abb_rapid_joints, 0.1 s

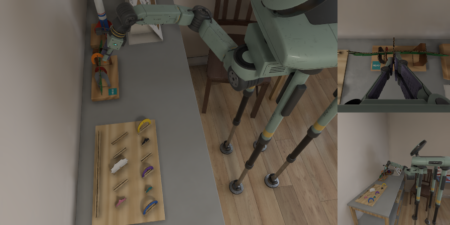R joints 74 92 -67 98 -97 83 22, 801 -226 176, 53 2 -85, 2 -100 -1, 2. Torso joints 604. Base. Camera 596 688 1065, -4 -55 -84, -99 11 -2
MoveAbsJ [74.1,91.6,-67.3,97.6,-97.1,82.7,22.0], vmax, fine, tool0;
g_MoveTo 2.5;
Set_torso [604.1];
Set_base [0.0,0.0,0.0];

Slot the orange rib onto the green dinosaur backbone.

MoveAbsJ [74.7,89.9,-68.9,99.0,-98.7,81.3,22.5], vmax, fine, tool0;
g_MoveTo 0.0;
Set_base [-0.1,0.0,0.0];
